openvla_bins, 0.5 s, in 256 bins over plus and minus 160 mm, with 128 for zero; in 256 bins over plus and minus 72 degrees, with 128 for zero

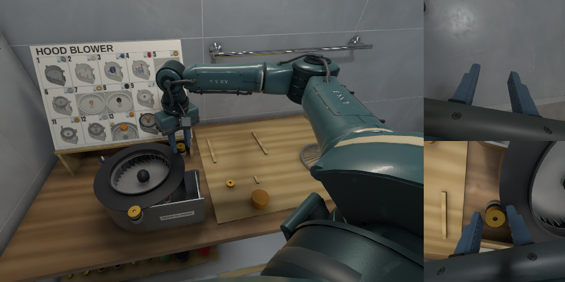R -93 13 572, -1 77 64, -80 38 -46, 35. L -179 998 238, 34 86 37, 2 39 -92, 41. Base. Head -40 40. Camera 1314, 0 -77 -64

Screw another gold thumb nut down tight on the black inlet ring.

128 128 128 128 48 62 81 128 128 128 128 128 128 95 128 128 128 128 128
